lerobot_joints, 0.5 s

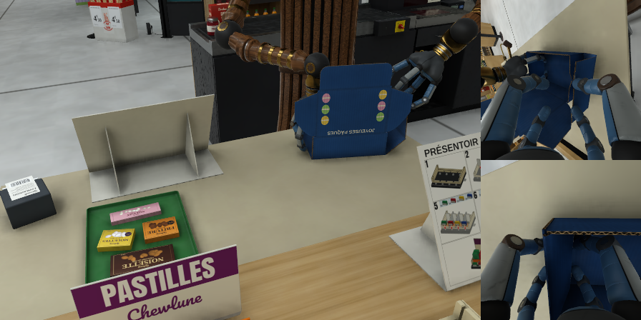R joints 16 53 -85 80 51 -89 2, 656 43 22, 1 -3 -100, 48 88 -2, 69, tips 0 -44 179, 44 1 178, 1 44 179, -44 0 179. L joints 88 69 -104 110 100 -58 -14, 575 323 178, 19 -65 -74, -82 31 -48, 70, tips 0 45 179, 45 0 179, 0 -45 179, -44 0 178. Torso joints 438. Base. Camera 2055 140 735, -84 -22 -49, -23 97 -5
{"right_j1.pos": 16.4, "right_j2.pos": 52.7, "right_j3.pos": -85.3, "right_j4.pos": 80.1, "right_j5.pos": 51.0, "right_j6.pos": -88.8, "right_j7.pos": 1.6, "right_grip.pos": 35, "right_thumb_x.pos": 0.0, "right_thumb_y.pos": -44.3, "right_thumb_z.pos": 179.2, "right_index_x.pos": 44.1, "right_index_y.pos": 0.8, "right_index_z.pos": 178.3, "right_middle_x.pos": 0.9, "right_middle_y.pos": 44.0, "right_middle_z.pos": 178.5, "right_ring_x.pos": -44.5, "right_ring_y.pos": 0.0, "right_ring_z.pos": 178.8, "left_j1.pos": 87.6, "left_j2.pos": 68.9, "left_j3.pos": -104.4, "left_j4.pos": 110.4, "left_j5.pos": 100.4, "left_j6.pos": -58.3, "left_j7.pos": -14.2, "left_grip.pos": 36, "left_thumb_x.pos": 0.0, "left_thumb_y.pos": 44.8, "left_thumb_z.pos": 179.0, "left_index_x.pos": 44.7, "left_index_y.pos": -0.1, "left_index_z.pos": 178.8, "left_middle_x.pos": -0.1, "left_middle_y.pos": -44.9, "left_middle_z.pos": 178.8, "left_ring_x.pos": -44.4, "left_ring_y.pos": 0.2, "left_ring_z.pos": 178.4, "t1.pos": 437.6, "forward.pos": 0.0, "left.pos": 0.0, "turn_left.pos": 0.0}

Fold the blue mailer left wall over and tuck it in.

{"right_j1.pos": 15.2, "right_j2.pos": 52.6, "right_j3.pos": -86.3, "right_j4.pos": 78.4, "right_j5.pos": 49.7, "right_j6.pos": -88.8, "right_j7.pos": 2.2, "right_grip.pos": 42, "right_thumb_x.pos": 0.0, "right_thumb_y.pos": -44.2, "right_thumb_z.pos": 179.3, "right_index_x.pos": 46.3, "right_index_y.pos": -3.2, "right_index_z.pos": 181.3, "right_middle_x.pos": -0.9, "right_middle_y.pos": 57.9, "right_middle_z.pos": 182.5, "right_ring_x.pos": -44.8, "right_ring_y.pos": 0.8, "right_ring_z.pos": 178.8, "left_j1.pos": 91.1, "left_j2.pos": 67.2, "left_j3.pos": -103.8, "left_j4.pos": 107.6, "left_j5.pos": 103.9, "left_j6.pos": -61.2, "left_j7.pos": -20.9, "left_grip.pos": 36, "left_thumb_x.pos": 0.0, "left_thumb_y.pos": 44.4, "left_thumb_z.pos": 179.0, "left_index_x.pos": 44.7, "left_index_y.pos": -0.1, "left_index_z.pos": 178.7, "left_middle_x.pos": -0.1, "left_middle_y.pos": -45.0, "left_middle_z.pos": 178.7, "left_ring_x.pos": -45.3, "left_ring_y.pos": 0.2, "left_ring_z.pos": 179.3, "t1.pos": 436.5, "forward.pos": 0.0, "left.pos": -0.1, "turn_left.pos": 0.0}
